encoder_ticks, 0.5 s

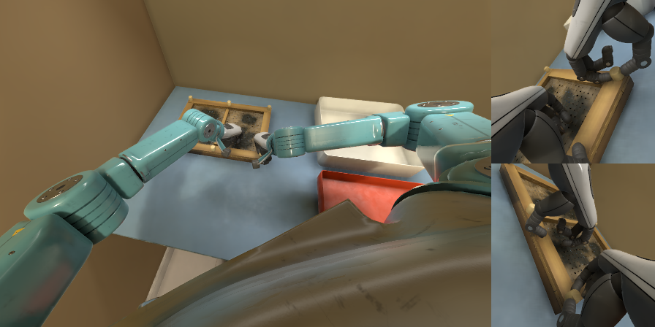R joints 51 58 -80 123 17 -71 82, 428 -240 30, 0 0 -100, 99 -11 0, 4, tips 18 32 106, 18 59 108, 6 43 72. L joints 68 -11 -85 48 63 -43 -1, 507 -167 26, 0 0 -100, -48 88 0, 21, tips 16 -22 106, 17 -73 108, 6 -44 74. Torso joints 338. Base. Head -26 57. Camera 119 -30 560, 49 -24 -84, -44 -90 0
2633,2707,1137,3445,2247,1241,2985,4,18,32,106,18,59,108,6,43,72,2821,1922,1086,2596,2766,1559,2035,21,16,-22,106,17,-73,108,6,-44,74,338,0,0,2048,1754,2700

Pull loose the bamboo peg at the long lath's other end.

2640,2710,1143,3454,2258,1232,2980,0,20,52,95,22,39,95,6,44,67,2814,1926,1084,2593,2765,1568,2030,23,16,-20,108,17,-73,107,6,-44,74,338,0,0,2048,1755,2700
